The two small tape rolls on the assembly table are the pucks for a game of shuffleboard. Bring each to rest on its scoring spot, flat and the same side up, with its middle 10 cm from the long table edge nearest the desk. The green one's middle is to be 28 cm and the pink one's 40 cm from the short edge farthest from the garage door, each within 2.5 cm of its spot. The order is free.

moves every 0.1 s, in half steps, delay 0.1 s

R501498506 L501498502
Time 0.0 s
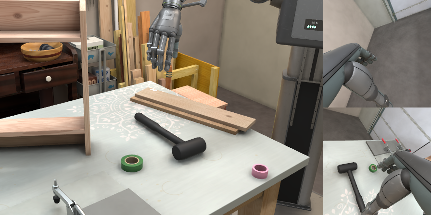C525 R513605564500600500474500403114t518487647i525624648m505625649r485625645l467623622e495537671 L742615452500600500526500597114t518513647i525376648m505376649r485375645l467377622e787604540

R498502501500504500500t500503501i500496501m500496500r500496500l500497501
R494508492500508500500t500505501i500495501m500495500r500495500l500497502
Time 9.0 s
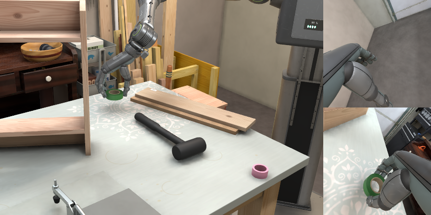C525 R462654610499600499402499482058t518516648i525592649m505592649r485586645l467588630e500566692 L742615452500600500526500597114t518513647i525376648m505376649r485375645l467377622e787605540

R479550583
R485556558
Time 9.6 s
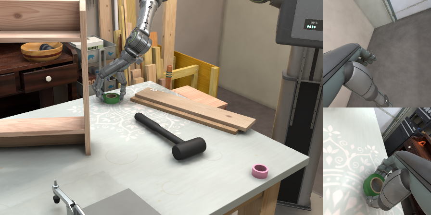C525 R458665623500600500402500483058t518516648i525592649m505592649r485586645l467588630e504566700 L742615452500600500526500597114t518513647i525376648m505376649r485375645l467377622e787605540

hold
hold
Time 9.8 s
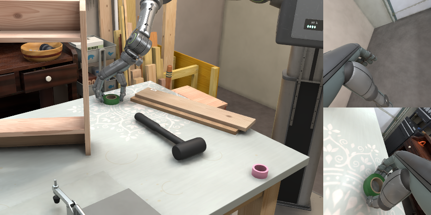C525 R458666623500600500402500483058t518516648i525592649m505592649r485586645l467588630e504569700 L742615452500600500526500597114t518513647i525376648m505376649r485375645l467377622e786605539

hold
Rt500512499i500493500m501496500
R503498501t500504500i500498500m500499500
Rt500499500i500501500m499500500
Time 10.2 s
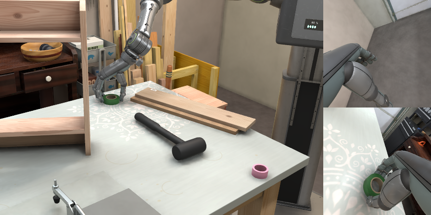C525 R458666623500600500402500483059t518516648i525592649m505593649r485586645l467588630e505569700 L742615452500600500526500597114t518513647i525376648m505376649r485375645l467377622e786605539

R503498501m500501500r500501500l500501500
R501496502t500499500i500501500r500502500l500502500
R501492502i500501500m500501500
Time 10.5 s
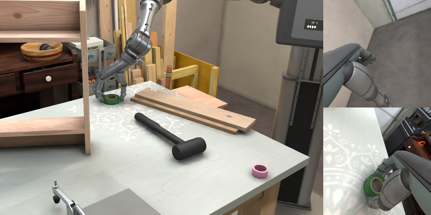C525 R458666623500600500402500483062t518514648i525593649m504594649r485586645l467589630e505569700 L742615452500600500526500597114t518513647i525376648m505376649r485375645l467377622e786605540

R502478504t500497500i500503500m500503500r500504500l500504500
R503460501t500495500i500507500m500507500r500508500l500508500
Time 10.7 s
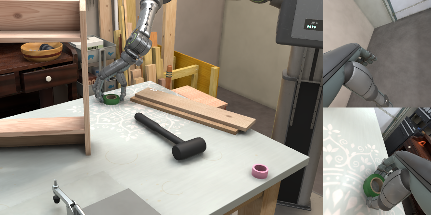C525 R458666623500600500401500483063t517514648i525594649m504594649r485588645l467590630e504569700 L742615452500600500526500597114t518513647i525376648m505376649r485375645l467377622e786605540

R507442492498498501500t500493500i500509500m500509500r500515500l500513500
R509428482498494501500t500492500i500510500m500511500r500517500l500516499
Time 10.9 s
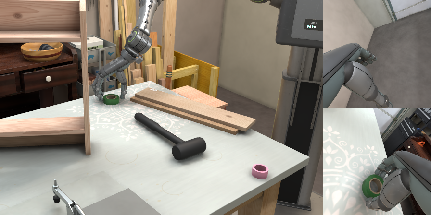C525 R458663623500600500401500483071t517510648i525599649m505599649r485593645l467596630e504565699 L742615452500600500526500597114t518513647i525376648m505376649r485375645l467377622e786605540

R518422467500490500500i500508500r500513500l500512498
R531424439500484500500
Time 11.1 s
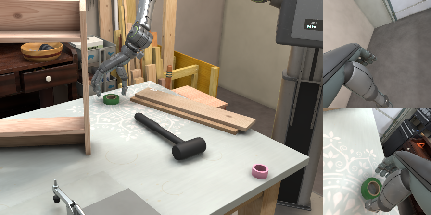C525 R459658622499600499402499481082t517505648i525605649m504606649r485605645l467608629e502556697 L742615452500600500526500597114t518513647i525376648m505376649r485375645l467377622e786605540

R547432410502480499500
R555448395500476500500
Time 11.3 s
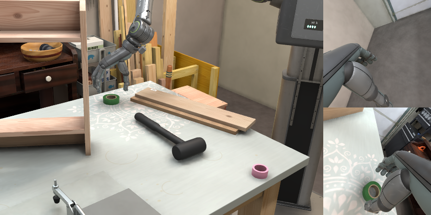C525 R461652617499600500403499477087t517504648i525608649m504608649r485609645l468607629e500545691 L742615452500600500526500597114t518513647i525376648m505376649r485375645l467377622e786605540

R560462391500476500500
R562476392499476498500
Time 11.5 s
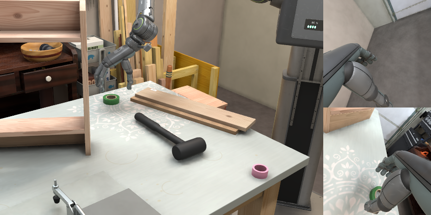C525 R465648608499600500404499471087t517503648i525608649m504608649r485609645l468607630e499545688 L742615451500600500526500597114t518513647i525376648m505376649r485375645l467377622e786605540

R568486389499476498500
R577492385499474498500
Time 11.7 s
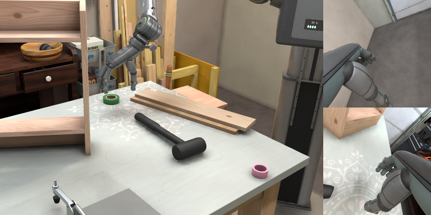C525 R470646600499600500406500465087t517503648i525608649m504608649r485609645l468607630e499553689 L742615452500600500526500597114t518513647i525376648m505376649r485375645l467377622e787605540

R590496385499472498500
R602496387500470500500
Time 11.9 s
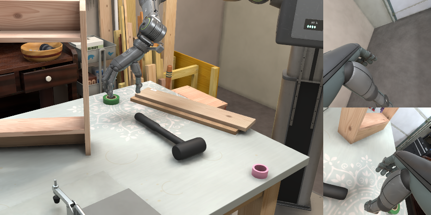C525 R475646592500600500409500459087t517503648i525608649m504608649r485609645l468607630e499567688 L742615452500600500526500597114t518513647i525376648m505376649r485375645l467377622e787605540

R608496391498470501500
R611496391498470501500
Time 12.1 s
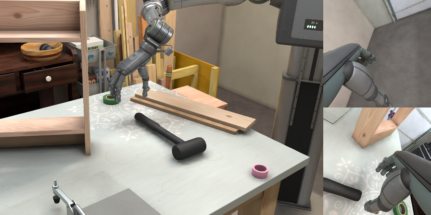C525 R483646583500600501412500452087t517503648i525608649m504608649r485609645l468607630e500581684 L742615452500600500526500597114t518513647i525376648m505376649r485375645l467377622e787605540

R611498393498472501500
R613498392499472498500
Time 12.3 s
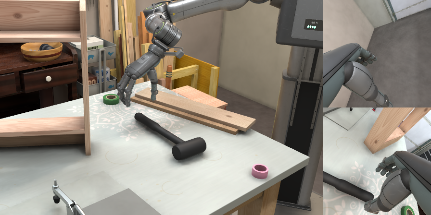C525 R494646572499600500417499444087t517503648i525608649m504608649r485609645l468607630e504601673 L742615452500600500526500597114t518513647i525376648m505376649r485375645l467377622e787605540

R611498393499472498500
R612498391499470498500
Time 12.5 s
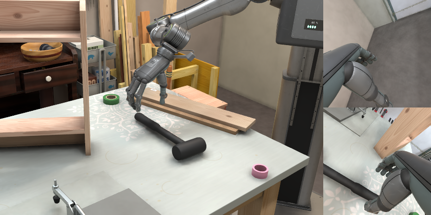C525 R500646566500600500420500439087t517503648i525608649m504608649r485609645l468607630e507608669 L742615452500600500526500597114t518513647i525376648m505376649r485375645l467377622e787605540

R611498391500470500500
R611498393500470500500
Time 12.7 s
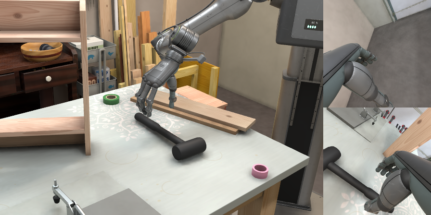C525 R508646558500600500426500433087t517503648i525608649m504608649r485609645l468607630e512619658 L742615452500600500526500597114t518513647i525376648m505376649r485375645l467377622e787605540

R611498393500472500500
R611498393500472500500
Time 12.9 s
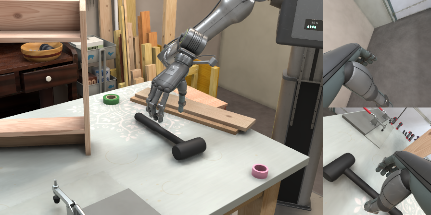C525 R519646547500600500432500426087t517503648i525608649m504608649r485609645l468607630e524632642 L742615452500600500526500597114t518513647i525376648m505376649r485375645l467377622e787604540

R611498393500472500500 L502498504
R611496393500470500500
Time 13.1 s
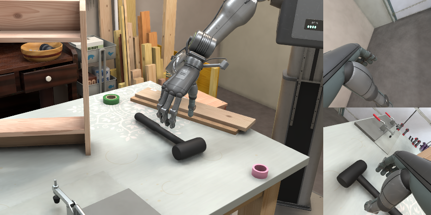C525 R526646541500600500437500423087t517503648i525608649m504608649r485609645l468607630e528636636 L742615452500600500526500597114t518513647i525376648m505376649r485375645l467377622e787604540

R610496394500470500500
R611498396497470499500
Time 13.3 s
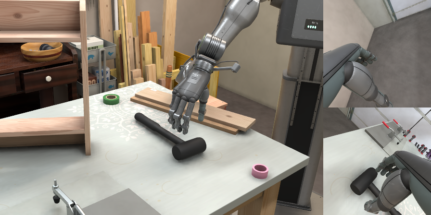C525 R536646530500600501445500417087t517503648i525608649m504608649r485609645l468607630e543643620 L743615452500600500526500597114t518513647i525376648m505376649r485375645l467377622e787604540

R615498401497472499500
R620500407497472499500
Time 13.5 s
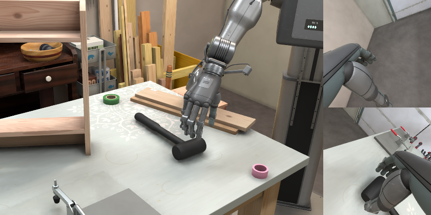C525 R543646524500600500450500414087t517503648i525608649m504608649r485609645l468607630e547644616 L743615452500600500526500597114t518513647i525376648m505376649r485375645l467377622e787604540

R626502415500472500500
R629508422500472500500
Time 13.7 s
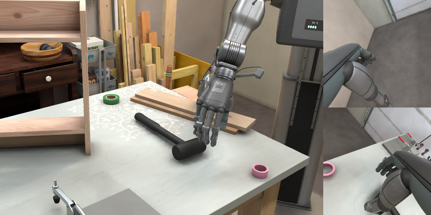C525 R552646517500600500456500410087t517503648i525608649m504608649r485609645l468607630e557646608 L743615452500600500526500597114t518513647i525376648m505376649r485375645l467377622e787604540

R633516430500472500500
R628528439498474501500
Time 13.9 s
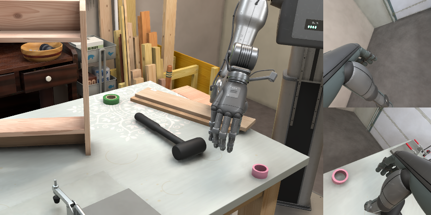C525 R565647509500600501465501406087t517503648i525608649m504608649r485609645l468607630e573647599 L743615452500600500526500597114t518513647i525376648m505376649r485375645l467377622e787604540

R615540449497480499500
R591548462497486499500
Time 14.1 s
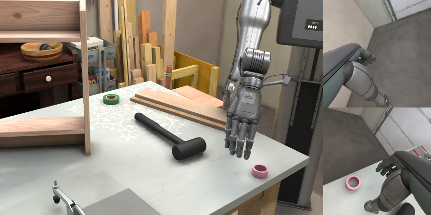C525 R575650505500600500471500404087t517503648i525608649m504608649r485609645l468607630e584648596 L743615452500600500526500597114t518513647i525376648m505376649r485375645l467377622e787604540

R558550478
R530540488
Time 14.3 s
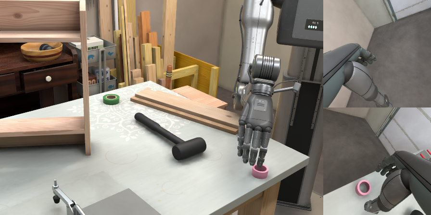C525 R580653503500600500473500404087t517503648i525608649m504608649r485609645l468607630e588648596 L743615452500600500526500597114t518513647i525376648m505376649r485375645l467377622e787604540

R512526497
hold
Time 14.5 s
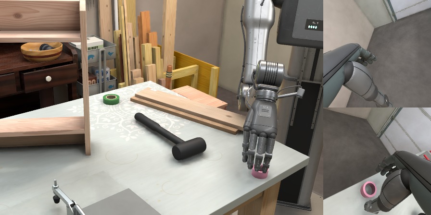C525 R582656501500600500474500403087t517503648i525608649m504608649r485609645l468607630e593649597 L743615452500600500526500597114t518513647i525376648m505376649r485375645l467377622e787604540

hold
hold
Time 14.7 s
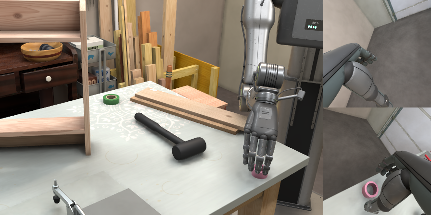C525 R582657501500600500474500403087t517503648i525608649m504608649r485609645l468607630e594650597 L743615452500600500526500597114t518513647i525376648m505376649r485375645l467377622e787604540

hold
R497510503t500502500i500498500m500497500r500497500l500498500
R496522506t500506500i500494500m500493500r500494500l500494500
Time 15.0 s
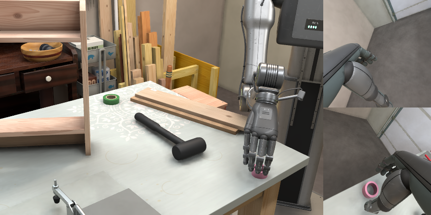C525 R583657501500600500474500403087t517503648i525608649m504608649r485609645l468607630e594650598 L743615452500600500526500597114t518513647i525376648m505376649r485375645l467377622e787604540

R494536507t500509500i500491500m500491500r500491500l499492500
R496542506t500510500i500490500m500490500r500490500l499493499
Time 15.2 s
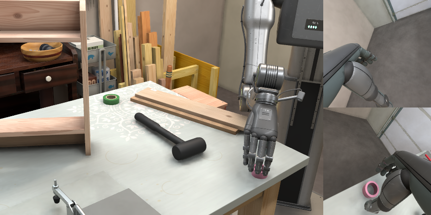C525 R582658501500600500474500403082t518505648i525606649m505605649r485606645l468603631e594650598 L743615452500600500526500597114t518513647i525376648m505376649r485375645l467377622e787604540

R497540503t500510500i500490500m500489500r500489500l499492499
R499532503t500510500i500489500m500489500r500489500l500491500
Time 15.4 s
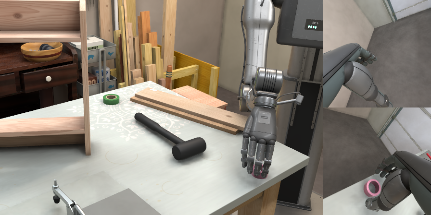C525 R582662502500600500474500403069t518512648i525599649m505598649r485600645l467597630e594651600 L743615452500600500526500597114t518513647i525376648m505376649r485375645l467377622e787604540

R499520503t500510500i500489500m500489500r500489500l500490500
R499508503t500510500i500489500m500489500r500490500l500495500
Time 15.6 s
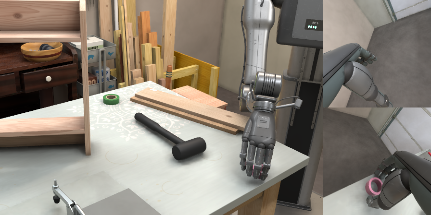C525 R582665502500600500474500403056t518518648i525592649m505591649r485592645l467591630e595652601 L743615452500600500526500597114t518513647i525376648m505376649r485375645l467377622e787604540

Rt500510500i500494500m500494500r500495500l500495500
Rt500499500i500495500m500499500r500495500
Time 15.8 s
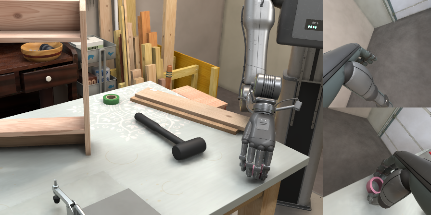C525 R582666502500600500474500403043t518524648i525585649m505584650r485585645l467586630e595652602 L743615452500600500526500597114t518513647i525376648m505376649r485375645l467377622e787604540

Rt500504499i500497499m500498499r500494500l500495500
Rt501510497i500494498m500496498
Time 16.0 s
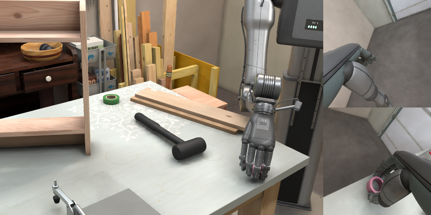C525 R582666502500600500474500403041t518525649i525584650m504584650r485583645l467584630e595652602 L743615452500600500526500597114t518513647i525376648m505376649r485375645l467377622e787604540

Ri500496499
Rt501512498i499494499m501496499
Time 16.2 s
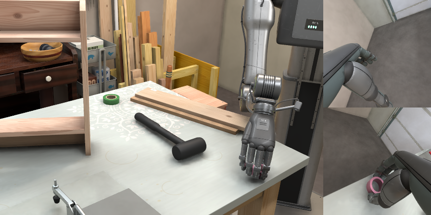C525 R582666502500600500474500403040t518525648i525583649m504583649r485578645l467581630e595652602 L743615452500600500526500597114t518513647i525376648m505376649r485375645l467377622e787604540

Rr500499500l500498500
Rt500510499
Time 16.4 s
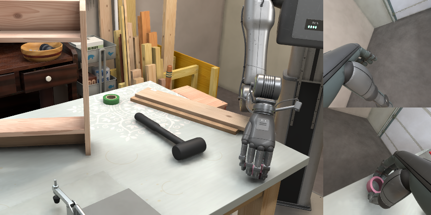C525 R582666502500600500474500403040t518526648i525583649m505583649r485577645l467580630e595652602 L743615452500600500526500597114t518513647i525376648m505376649r485375645l467377622e787604540

R499496503m500495499
R499482503
R495462503
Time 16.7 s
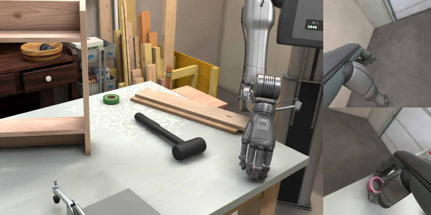C525 R582666502500600500474500403040t518525648i525583649m505583649r485577645l467579630e595652602 L743615452500600500526500597114t518513647i525376648m505376649r485375645l467377622e787604540

R477430508
R457410516
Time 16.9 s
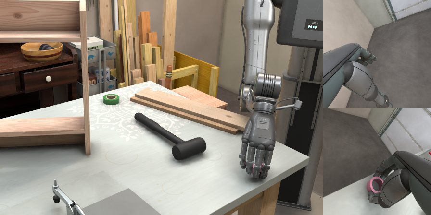C525 R582664502500600500474500403040t518525648i525583649m504583649r485577645l467579630e595652602 L743615452500600500526500597114t518513647i525376648m505376649r485375645l467377622e787604540

R423406529t500512498
R395418540t500513497i500493498
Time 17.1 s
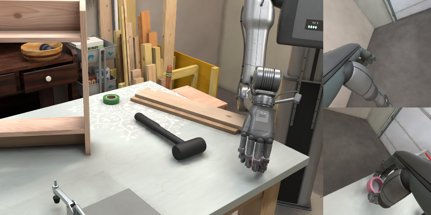C525 R579656503500600499474499403040t518525648i525583649m504583649r485577645l467579630e587650598 L743615452500600500526500597114t518513647i525376648m505376649r485375645l467377622e787604540

R373438550t500515497i500492498m500495498
R361458558m500494498
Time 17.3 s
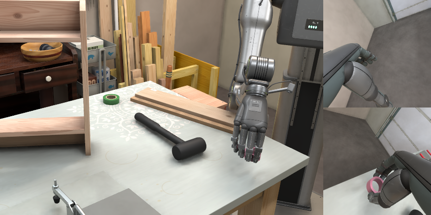C525 R573651505500600499474499403039t518526648i525583649m504583650r485577645l467579630e581649598 L743615452500600500526500597114t518513647i525376648m505376649r485375645l467377622e787604540

R358474564
R360484569
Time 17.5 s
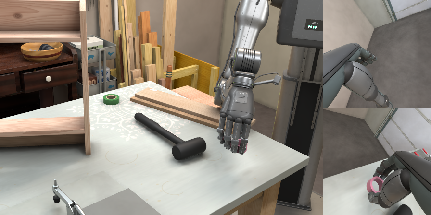C525 R560647510500600499474499403039t518526648i525583649m504583649r485577645l467579630e561645603 L742615452500600500526500597114t518513647i525376648m505376649r485375645l467377622e787604540

R364490578
R368494585
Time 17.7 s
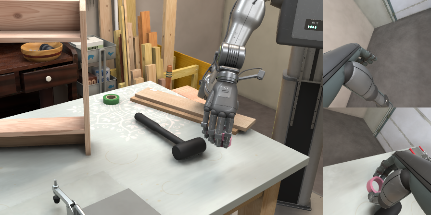C525 R552646513500600499474499403039t518526648i525583649m504583649r485577645l467579630e554644607 L742615452500600500526500597114t518513647i525376648m505376649r485375645l467377622e787604540

R370496591
R371498593
